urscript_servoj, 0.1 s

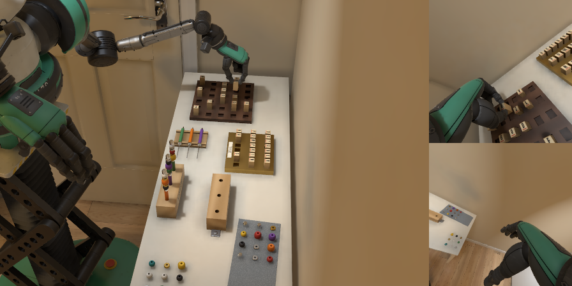R joints 99 79 -45 121 -88 104 -140, 367 -307 479, -1 0 -100, 100 0 -1, 96, tips 15 -12 123, 21 106 124, 4 106 125, -13 107 122, -28 104 102. L joints -4 38 29 101 41 -72 -3, 431 528 96, 1 1 -100, -97 -22 -1, 3, tips 15 -34 124, 16 -60 125, 6 -44 66, -10 -41 58, -21 -40 53. Torso joints 305. Base. Camera 795 -789 1036, -24 71 -66, 95 31 0
servoj([1.7193, 1.3826, -0.7920, 2.1151, -1.5347, 1.8193, -2.4436]) # right
rq_move(0) # right
set_thumb([0.015, -0.012, 0.123]) # right
set_index([0.021, 0.106, 0.124]) # right
set_middle([0.004, 0.106, 0.125]) # right
set_ring([-0.013, 0.107, 0.122]) # right
set_little([-0.028, 0.104, 0.102]) # right
servoj([-0.0698, 0.6661, 0.5111, 1.7665, 0.7140, -1.2518, -0.0525]) # left
rq_move(248) # left
set_thumb([0.015, -0.034, 0.124]) # left
set_index([0.016, -0.060, 0.125]) # left
set_middle([0.006, -0.044, 0.066]) # left
set_ring([-0.010, -0.041, 0.058]) # left
set_little([-0.021, -0.040, 0.053]) # left
set_torso([0.305])
set_base([0.000, 0.000, 0.0000])

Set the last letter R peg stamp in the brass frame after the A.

servoj([-0.0284, 0.6421, 0.4119, 1.8575, 0.6268, -1.3002, 0.0710]) # left
rq_move(255) # left
set_thumb([0.016, -0.047, 0.119]) # left
set_index([0.018, -0.047, 0.121]) # left
set_middle([0.006, -0.044, 0.063]) # left
set_ring([-0.010, -0.042, 0.057]) # left
set_little([-0.021, -0.041, 0.051]) # left
set_base([0.000, 0.000, 0.0001])
